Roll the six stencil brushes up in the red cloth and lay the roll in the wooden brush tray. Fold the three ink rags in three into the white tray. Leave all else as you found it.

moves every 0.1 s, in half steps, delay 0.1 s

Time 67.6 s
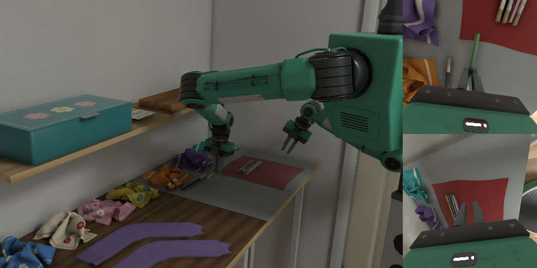C517 R595655686463591521578542454017e691639632 L522665649496600503586505450010e499566569

L563494555
L563498555
L563498555
L561498554e557508559
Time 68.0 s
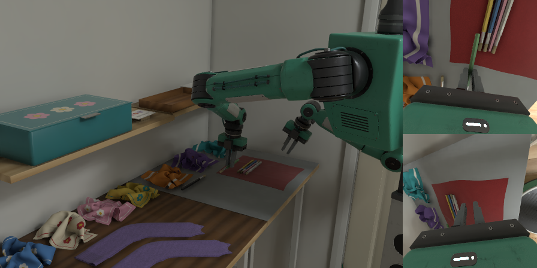C517 R595655686464591521578542454017e691639632 L536664662496600502586505450010e509569581

L559498553
L554500550
L549502544
L540506539
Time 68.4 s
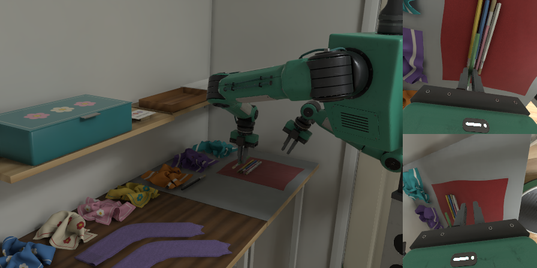C517 R595655686463591521578542454017e691639632 L550664675496600502586505450010e524572594

L532508533
L523508528
L518510522
L514512515
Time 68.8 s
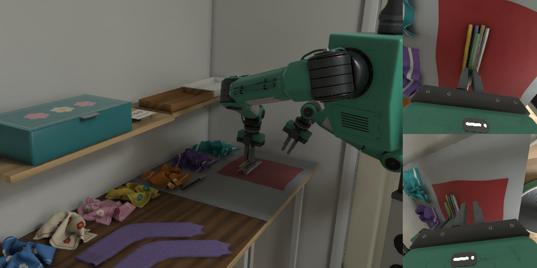C517 R595655686463591521578542454017e691639632 L557666683496600502586505450010e533576599

L508510507
L504510501500502500500
L501510498
L501508498
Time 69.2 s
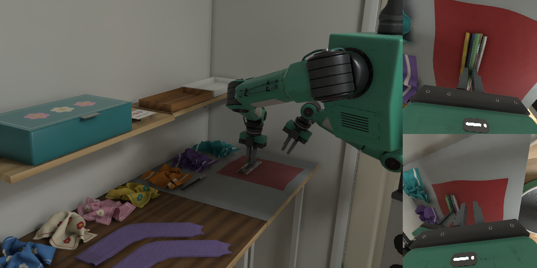C517 R595655686463591521578542454017e691639632 L559669685496600502586505449010e536577600

L499506498
L501504498
L501502498
hold
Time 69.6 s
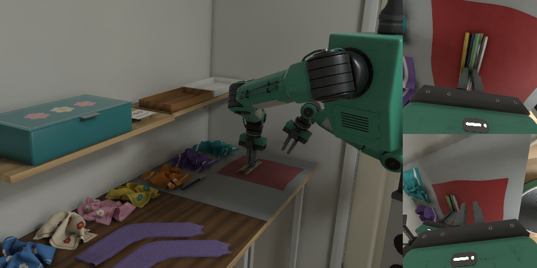C517 R595655686463591521578542454017e691639632 L559671685496600502586505449010e538579601

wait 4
L499498496
hold
L499496496
hold
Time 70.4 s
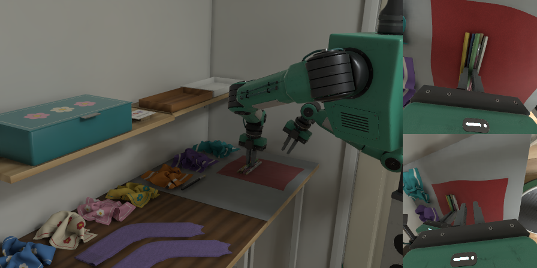C517 R595655686463591521578542454017e691639632 L559671685496600502586505449010e538579600

hold
L501500496
L501502496
L499502498
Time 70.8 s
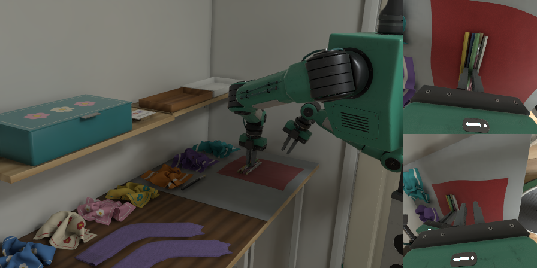C517 R595655686463591521578542454017e691639632 L559671685496600502586505449010e537579600

L499502498
hold
L501500496500500500510
L499498496499500502506
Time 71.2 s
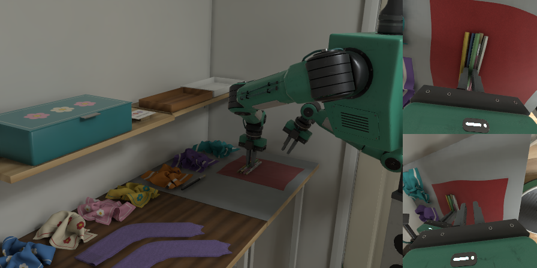C517 R595655686463591521578542454017e691639632 L559672685496600502586505449020e538579600

Le507496504
L499500498
hold
hold
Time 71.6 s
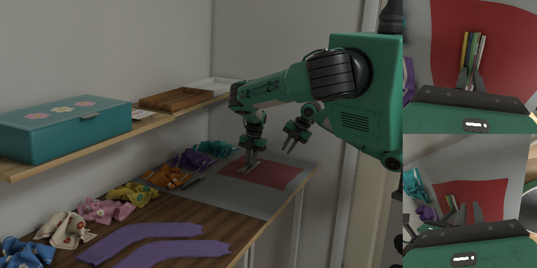C517 R595655686463591521578542454017e691639632 L559672685495600502586505449016e538579601

hold
L501496498
L501490498
L499482496
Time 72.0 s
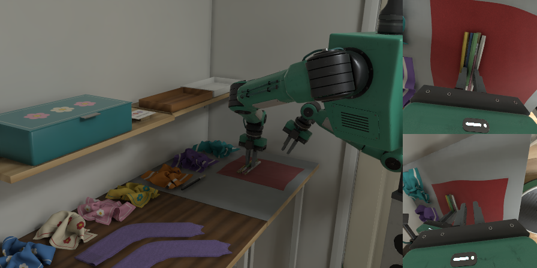C517 R595655686463591521578542454017e691639632 L559671685495600502586505449016e538578601

L498474493500500500503
L490470486
L480472475
L466476460
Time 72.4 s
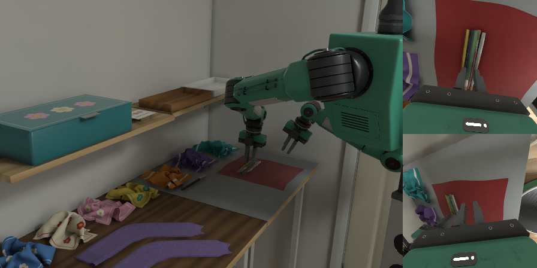C517 R595655686463591521578542454017e691639632 L557666682495600502586505449019e532575599

L452482450502500501504e436476464
L442488443e434478457
L438494442e437484452
L434502440501500502500
